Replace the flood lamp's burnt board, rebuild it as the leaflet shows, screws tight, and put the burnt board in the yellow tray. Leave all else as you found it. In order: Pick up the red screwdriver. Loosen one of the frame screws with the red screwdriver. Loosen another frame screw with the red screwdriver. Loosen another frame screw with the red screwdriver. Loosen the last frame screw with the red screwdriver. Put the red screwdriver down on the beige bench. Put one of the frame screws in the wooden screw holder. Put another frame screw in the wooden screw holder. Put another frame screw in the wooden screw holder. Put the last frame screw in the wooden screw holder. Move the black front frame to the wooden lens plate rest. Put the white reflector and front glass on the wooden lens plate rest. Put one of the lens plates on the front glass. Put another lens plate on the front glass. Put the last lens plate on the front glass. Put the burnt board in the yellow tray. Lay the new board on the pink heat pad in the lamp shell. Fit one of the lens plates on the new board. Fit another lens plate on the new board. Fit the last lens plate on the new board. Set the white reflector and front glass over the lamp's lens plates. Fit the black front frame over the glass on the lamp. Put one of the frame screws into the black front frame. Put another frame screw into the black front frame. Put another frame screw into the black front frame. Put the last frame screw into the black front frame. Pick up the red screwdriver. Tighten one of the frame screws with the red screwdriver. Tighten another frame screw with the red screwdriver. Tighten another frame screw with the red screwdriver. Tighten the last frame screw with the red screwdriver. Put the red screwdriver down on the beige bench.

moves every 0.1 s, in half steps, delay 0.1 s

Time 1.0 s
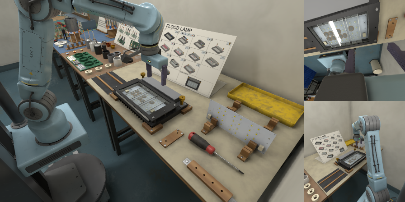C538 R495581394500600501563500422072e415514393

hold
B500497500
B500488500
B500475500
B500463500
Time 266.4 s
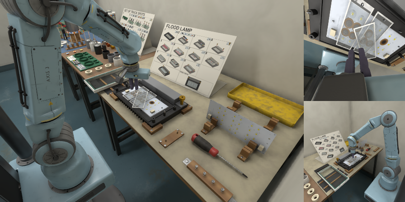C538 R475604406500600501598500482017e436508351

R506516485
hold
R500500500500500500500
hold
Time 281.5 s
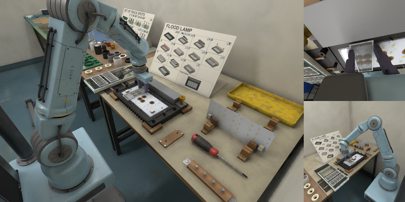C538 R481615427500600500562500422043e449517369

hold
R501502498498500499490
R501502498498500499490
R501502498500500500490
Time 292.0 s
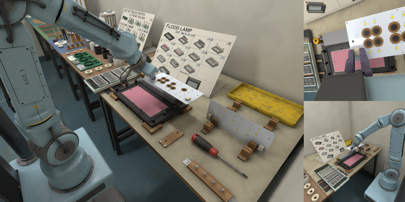C538 R498589409545581537564500423012e423506342

R591478478
R606478479500498500500
R617480483e559514547
R623482485499498497500e571520552
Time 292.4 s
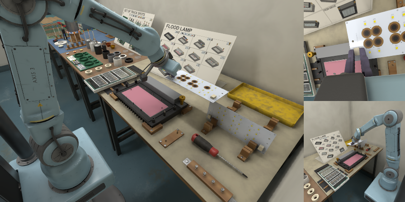C538 R520584405545581538564501423012e431507348

R622486494499496497500
R627490496
R625498501
R625502508
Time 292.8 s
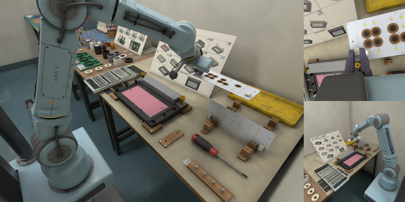C538 R547581403544581538565500424012e449513359

R623508513501498498500
R621514519
R618524522499498497500
R606532526
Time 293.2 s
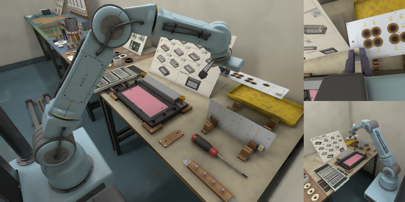C538 R575584406544581539566500425012e472527366

R595538526
R582548526500500500500
R570556524500498500500
R560564522
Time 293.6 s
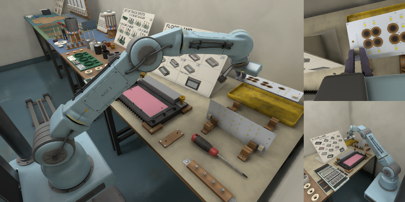C538 R595593412543581539567500426012e492548370

R546574519
R531574514
R517554506
R506532502
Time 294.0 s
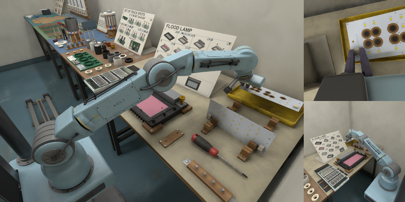C538 R604608415543581540568500426012e503567372

R502514501
hold
hold
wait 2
R496512500
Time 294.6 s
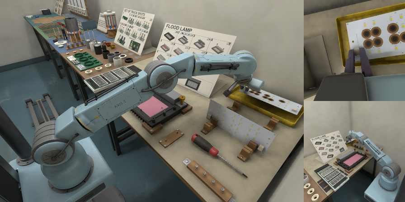C538 R604611415543581540567500426012e504569372

R494526500
R496538500500502500500
R498542499
R500534500
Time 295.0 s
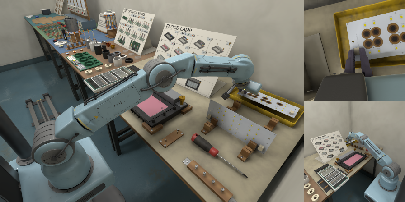C538 R603616415544581539567500426012e503568372

R500520500
R500510500
R500506500499500502510
hold
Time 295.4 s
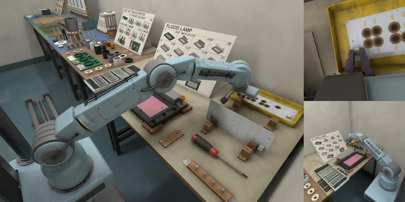C538 R603621415544581539567500426012e504569373

hold
hold
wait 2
R497494501
R495484502
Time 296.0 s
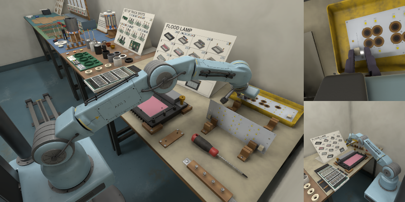C538 R603621415543581539567500426022e504569373

R492468499
R489456494501500498503e484468503
R477438481501500498503
R460428468
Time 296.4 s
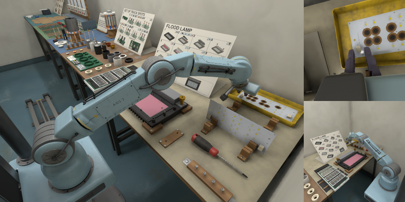C538 R602615415544581539567500426025e502565373

R444426456501502498500
R433434450503502499500
R425438443503502499500
R426448441501502498500
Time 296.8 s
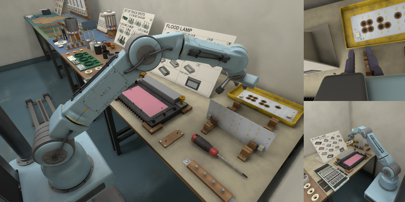C538 R590600406545580540566500425025e489543367

R421456441501502498500
R417464435503504499500
R415474435
R413486434500502500500
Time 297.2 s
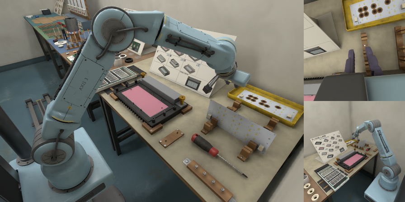C538 R573590393548578540564500423025e472525357

R418504438501502498500
R427522443503502499500e445468465
R441546453
R456562464500502500500
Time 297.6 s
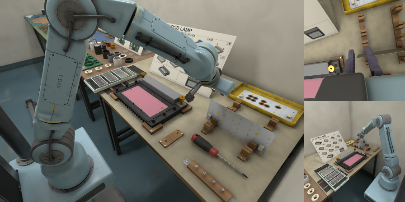C538 R555590379550577540563500422025e457515348

R474574478
R485574488
R493560495
R496538499
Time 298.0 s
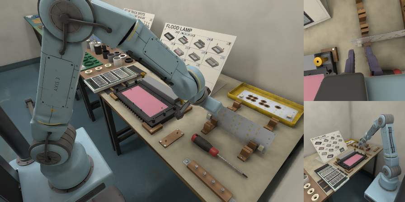C538 R548605374550577540562500422025e460515343

R500518500
hold
hold
hold
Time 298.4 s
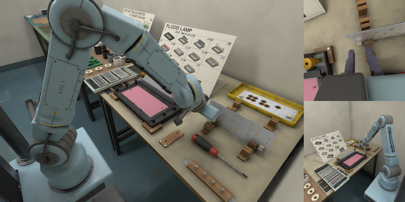C538 R547610373550577540562500422025e463517341

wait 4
R506508502
R511518506
R512522509
R510518508
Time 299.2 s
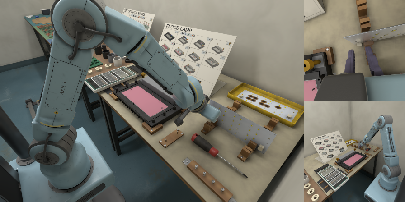C538 R549612374550577540562500422025e465518341

R508514507
R507510505
hold
hold
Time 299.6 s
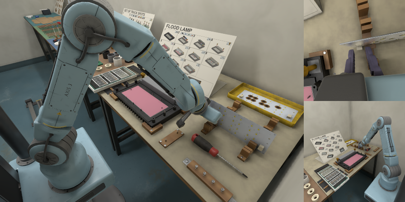C538 R550615375550577539562500422025e468520341

R500500500
R500498500502498501500
hold
hold
hold
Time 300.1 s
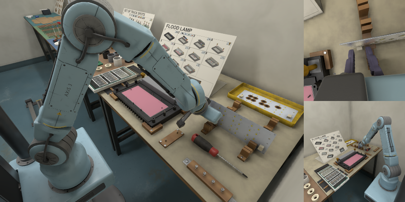C538 R550615375550577540563500422025e468520341

R498500499500500500488
hold
R500500500
hold
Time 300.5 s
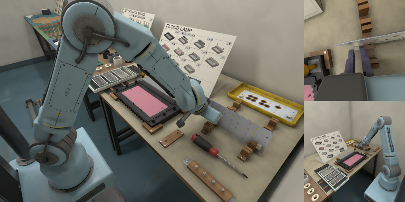C538 R550615375550577540563500422013e468520341

R502502501
R502504501
R501506503
R501508503
hold
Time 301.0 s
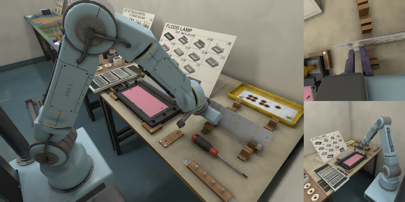C538 R550616375550577540563500422013e469520341

R502504501
hold
hold
hold
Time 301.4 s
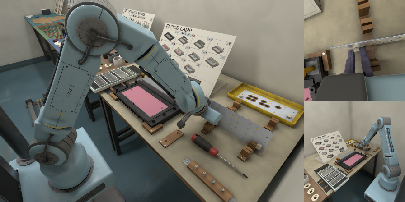C538 R551617376550577540563500422013e469520340

R500500500500500500487
R501500498
hold
R500498500
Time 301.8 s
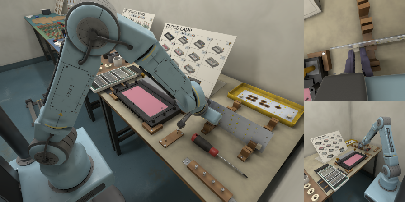C538 R551616376550577540563500422013e469520340

R500488500
R500478500
R500468500
R500462500
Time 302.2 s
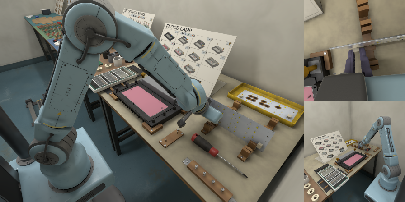C538 R551614376550577541563501422012e468520341

R500464500
R500472500499500497500
R500486500
hold
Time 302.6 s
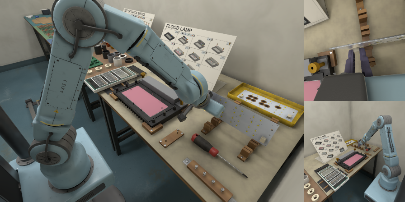C538 R551607375550577540563500422012e463517343

hold
hold
R496488500497500501500
R489476507496500505500
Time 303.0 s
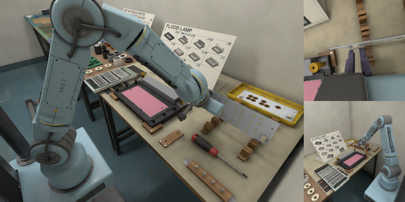C538 R551606375550577540563500422012e463517343

R472470518491500512500
R457472525485500518500
R444474531482500521500
R436482534478500524500
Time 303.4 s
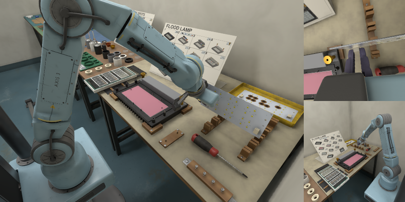C538 R543600380542584534563500422012e456514350

R428486540474500529500
R416488544472500535500
R406492548468500540500
R395496555465498543500
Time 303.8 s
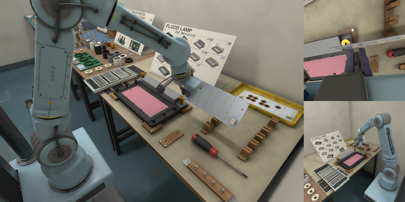C538 R526597388521596517562500422012e447512357

R394500557465498543500
R389504559464500544500
R391508558464500544500
R389510559464498544500
